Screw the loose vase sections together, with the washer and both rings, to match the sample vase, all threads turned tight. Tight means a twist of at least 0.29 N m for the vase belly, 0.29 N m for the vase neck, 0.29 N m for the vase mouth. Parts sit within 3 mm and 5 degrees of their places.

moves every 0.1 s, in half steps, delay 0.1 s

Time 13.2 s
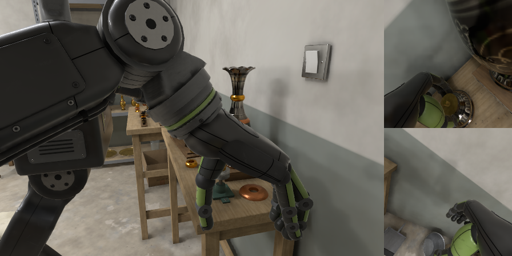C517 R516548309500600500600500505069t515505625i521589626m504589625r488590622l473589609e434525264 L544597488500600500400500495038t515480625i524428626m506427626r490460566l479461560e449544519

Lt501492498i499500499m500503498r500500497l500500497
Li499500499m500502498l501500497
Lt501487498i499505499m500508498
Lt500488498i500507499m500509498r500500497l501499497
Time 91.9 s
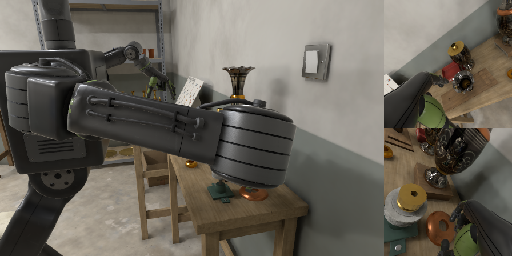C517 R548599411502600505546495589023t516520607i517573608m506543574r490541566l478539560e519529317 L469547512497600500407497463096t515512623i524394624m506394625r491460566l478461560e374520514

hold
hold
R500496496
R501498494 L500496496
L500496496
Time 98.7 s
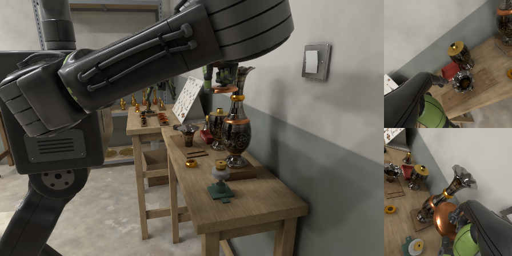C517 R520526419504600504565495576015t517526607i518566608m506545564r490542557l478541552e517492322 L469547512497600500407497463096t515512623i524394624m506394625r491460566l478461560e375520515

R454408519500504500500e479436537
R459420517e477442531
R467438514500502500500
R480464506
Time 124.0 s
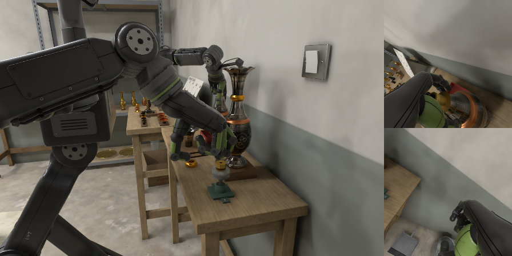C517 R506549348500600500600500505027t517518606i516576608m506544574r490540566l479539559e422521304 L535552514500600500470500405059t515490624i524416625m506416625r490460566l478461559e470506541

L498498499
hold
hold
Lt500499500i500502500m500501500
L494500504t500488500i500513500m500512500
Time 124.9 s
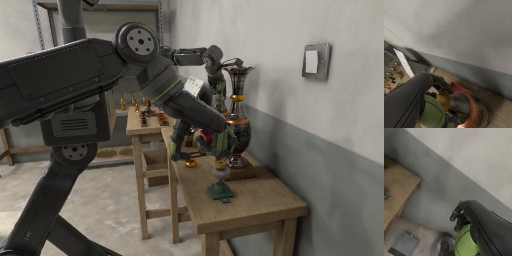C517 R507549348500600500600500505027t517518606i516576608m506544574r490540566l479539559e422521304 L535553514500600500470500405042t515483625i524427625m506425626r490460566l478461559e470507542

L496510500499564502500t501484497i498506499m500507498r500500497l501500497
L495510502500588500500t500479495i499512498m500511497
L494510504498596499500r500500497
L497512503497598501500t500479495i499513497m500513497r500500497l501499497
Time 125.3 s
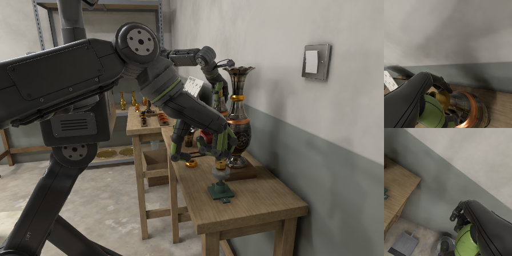C517 R506549348500600500600500505027t517518606i516576608m506544574r490540566l479539559e422521304 L535553514500600500437500423041t516481624i524425626m506424625r490460564l479461557e463508548

L497514503499598502500
L497514503499598502500m500512497r500500497
L497514503497598501500t499478495r500500497l500500498
L496516505497596501500
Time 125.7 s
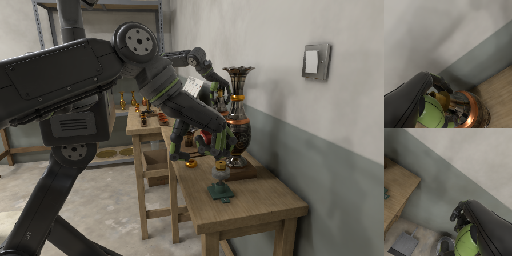C517 R506549348500600500600500505027t517518606i516576608m506544574r490540566l479539559e422521304 L535553514500600500401500483041t516482624i524427625m506425625r490460561l479460554e450512558

L496516505500596500500r500499497l500500498
L498516505500596500500
L499518506499596502500
L499518506499598502500r499499499l500499499
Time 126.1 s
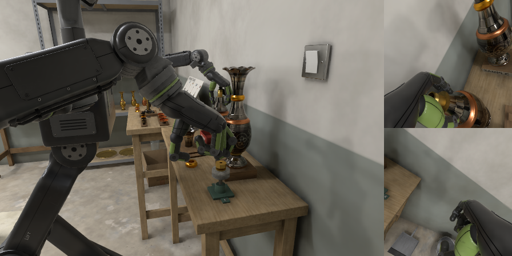C517 R506549348500600500600500505027t517518606i516576608m506544574r490540566l479539559e422521304 L534554514500600501414500551041t515482624i524427625m506425625r490459557l479460552e447516560

L499518506499598502500
L500518504497592501500
L500518504497562501500r500498499l500499499
L500518504499526502500
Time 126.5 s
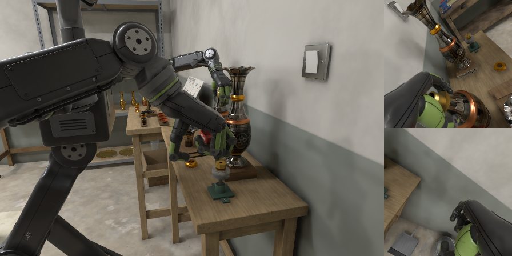C517 R506549348500600500600500505027t517518606i516576608m506544574r490540566l479539559e422521304 L534554514500600500467500595041t515482624i524427625m506425625r490459557l478459551e458520553

hold
hold
L501500503500500500500t501478495i498510498m500510497
L503502503t500489498i499505499m500505499
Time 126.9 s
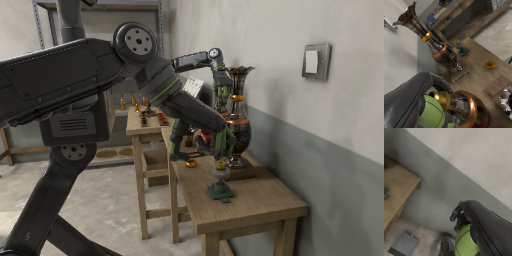C517 R506549348500600500600500505027t517518606i516576608m506544574r490540566l479539559e422521304 L534554514500600500478500598041t515483624i524427625m506425625r490457556l478458551e461520551

L505502504t500501500i500499500m500499500
L503496503t500503500i500498500m500498500
L503490503501492503500t500504500i500496500m500496500
L501490503502456501500t500508500i500490500m500492500r500502502l500501502
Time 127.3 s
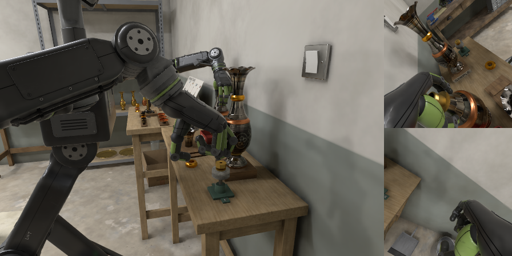C517 R506549348500600500600500505027t517518606i516576608m506544574r490540566l479539559e422521304 L535553514500600500478500598044t515484624i524426625m506424625r490457556l478458551e461520551

L499494502500420500500t500506500i499489500r500501504l500501503
L495496502500404500500t500503500i499493500r500502507l501502506e434490543
L495496502501404498500i500499500r500501506l501501504
L496496498501406498500i500501500r500500504
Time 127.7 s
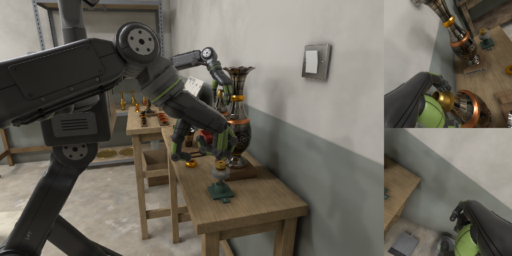C517 R507549348500600500600500505027t517518606i516576608m506544574r490540566l479539559e422521304 L535553515499600501435499576060t515491624i524415625m506417625r490459560l478460554e452518557

L499498497498408499500r500500502l500500502
L499500497498408499500r500500502
L500498500500408500500
L500498500502404501500r500500502l500500502
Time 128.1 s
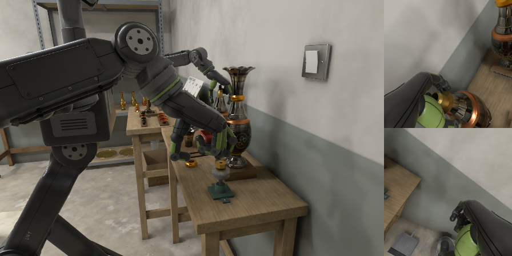C517 R506549348500600500600500505027t517518606i516576608m506544574r490540566l479539559e422521304 L535552515500600500402500518059t515490624i524416625m506416625r490459564l478460557e447515560

L499498502502400501500r500501501
L497500501500396500500
L498498499502394501500l501501501e570480448
L500498500502396501500
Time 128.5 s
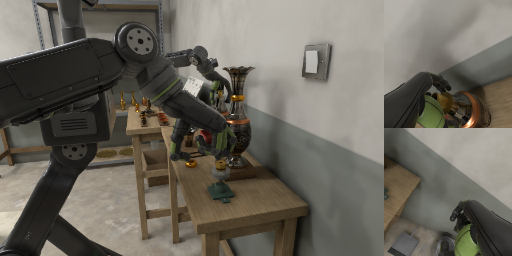C517 R506549348500600500600500505027t517518606i516576608m506544574r490540566l479539559e422521304 L535552515500600499415500447059t515490624i524416625m506416625r490460566l478460559e457513554

L498498499501396503500e568462432
L496500500501410503500e553448436
L497494503502450501500
L497498503501484503500
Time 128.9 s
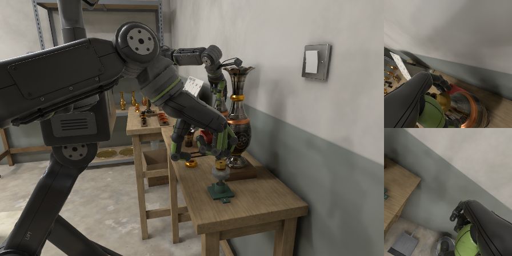C517 R507549348500600500600500505027t517518606i516576608m506544574r490540566l479539559e422521304 L535552514500600500471500404059t515490624i524416625m506416625r490460566l479461560e470505541

hold
L497498503500500500500
L497498501
hold
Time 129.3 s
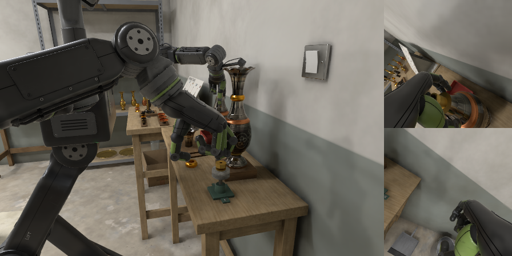C517 R506549348500600500600500505027t517518606i516576608m506544574r490540566l479539559e422521304 L535552515500600500478500402059t515490624i524416625m506416625r490460566l479461560e471504539

Lt500490500i500510500m500509500
L494502499t500487500i500512500m500512500
L493504501t500488500i500512500m500512500
L495506502t500490500i500510500m500507500
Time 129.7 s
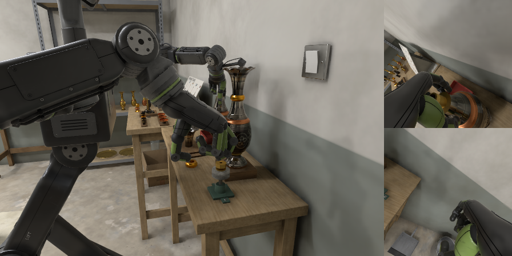C517 R507549348500600500600500505027t517518606i516576608m506544574r490540566l479539559e422521304 L535553514500600500478500402045t515483624i524423625m506423625r490460566l479461560e471504539

L496508500498514499500t500496499i499501500m500502499l500500499
L496512500497550501500t501487498i499504499m500505498r500500498l500500498
L496512500497582501500t501479495i498508498m500509497r500500497l501500497
L495510502500594500500t501480496i499510498r500500497
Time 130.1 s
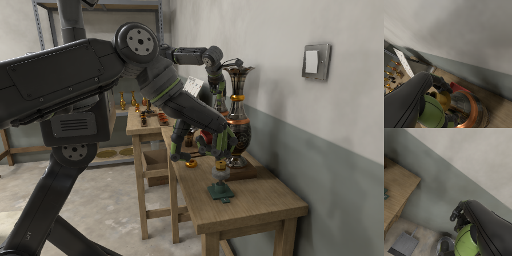C517 R507549348500600500600500505027t517518606i516576608m506544574r490540566l479539559e422521304 L535553514500600500464500407042t516481624i524425626m506424625r490460565l479461559e468505543

L497512503500596500500t500479495i499512498m500512497r500500497l501499497
L497512501499598502500r500500497
L497514501497598501500r500500497l500500498
L497514503498596499500i499511498r500500497l500500498
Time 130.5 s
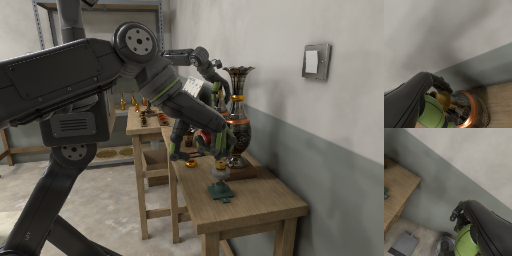C517 R506549348500600500600500505027t517518606i516576608m506544574r490540566l479539559e422521304 L535553514500600500412500452040t516481624i524426625m506425625r490460562l479460555e455508554

L497514503498596499500
L498516504499596502500r500499497l500499498
L498516504499596502500
L500516504500594500500
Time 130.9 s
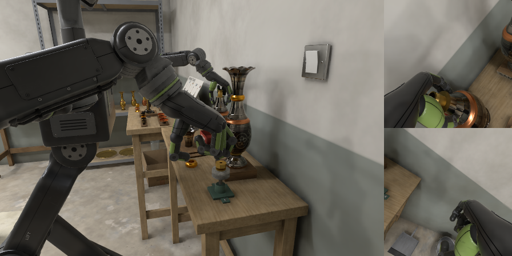C517 R506549348500600500600500505027t517518606i516576608m506544574r490540566l479539559e422521304 L534553514500600500402500520040t515481624i524426625m506425625r490460559l479460553e446512560

L500516504498594499500m500511498r499499499l500499499
L500518504499596502500
L500518504499596502500
L501516503500592500500r500498499l500499499
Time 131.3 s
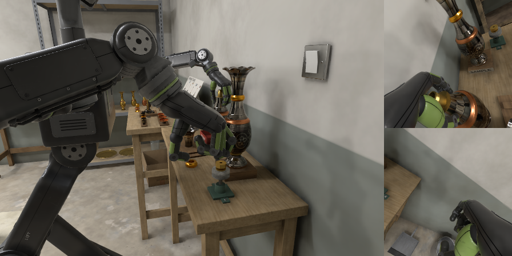C517 R506549348500600500600500505027t517518606i516576608m506544574r490540566l479539559e422521304 L534554514500600500438500578040t516481624i524427625m506425625r490459557l478459552e451517557

L501516503498562499500
L501516503499526502500
hold
hold
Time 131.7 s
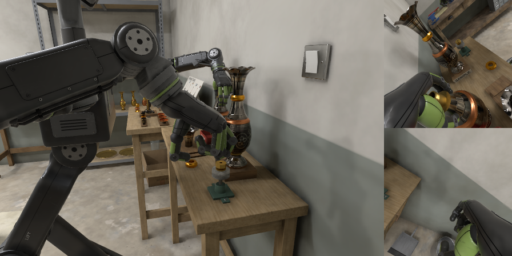C517 R506549348500600500600500505027t517518606i516576608m506544574r490540566l479539559e422521304 L534554514501600499478501597040t516482624i524427625m506426625r490457556l478458551e460519551

L501502503t499482496i499508498m500508498
L503502503t500493499i500503499m500503499
L503500503t500501500i500499500m500499500
L501496503500494500500t500503500i500497500m500497500
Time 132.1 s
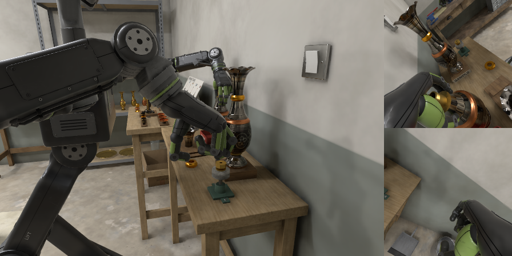C517 R506549348500600500600500505027t517518606i516576608m506544574r490540566l479539559e422521304 L535553514500600500478500598041t516482624i524426625m506426625r490457556l478458551e461518551

L501494503500456500500t500505500i500495500m500495500
L498496504500416500500t499509500i499490500m500491500r500502503l500500502
L495498502500402500500t499507500i499492500m500493500r500502506l501502505e433484542
L496496500501404498500t499503500m500496500r500502506l500502503
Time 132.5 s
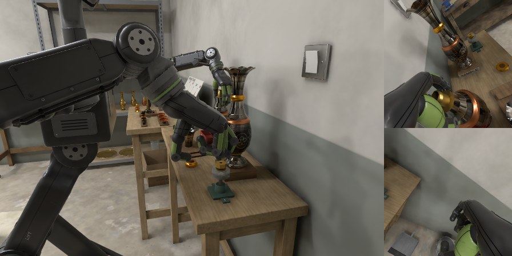C517 R507549348500600500600500505027t517518606i516576608m506544574r490540566l479539559e422521304 L535553515499600500449499586052t516487624i524421625m506420625r490458556l478458551e455518555

L498496499501408498500i500499500r500500503l501502505
L499496497498410499500r500500502l500500503
L498498499498408499500r500500502
L498500499500406500500l500500502e517500492
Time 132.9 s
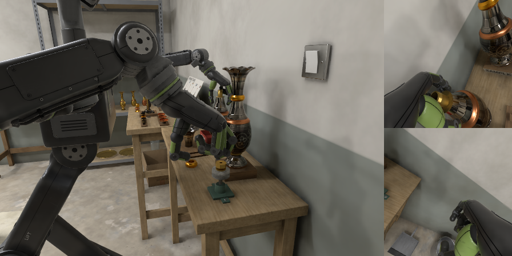C517 R506549348500600500600500505027t517518606i516576608m506544574r490540566l479539559e423522303 L535553515500600500406500534059t515490624i524416625m506416625r490459562l479460557e446514560

L498500499502402501500r500500502l501501502
L500498500500398500500r500500502
L500498500500394500500r500500502e566480456
L499498502501392503500e574472444
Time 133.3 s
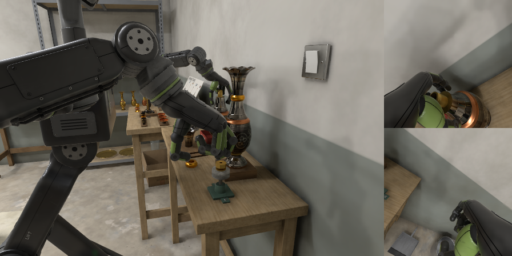C517 R506549348500600500600500505027t517518606i516576608m506544574r490540566l479539559e422521304 L535553515500600499407500464059t515490624i524416625m506416625r490460565l479461559e453513556

L499498502501390503500
L498498499501390503500e573464426
L496500498501402503500e559448428
L497496503502440501500
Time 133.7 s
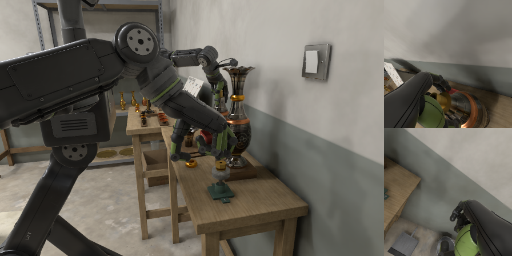C517 R507549348500600500600500505027t517518606i516576608m506544574r490540566l479539559e422521304 L535553514501600499461499408059t515490624i524416625m506416625r490460566l479461560e468507543

hold
hold
L495498502499500502500
hold
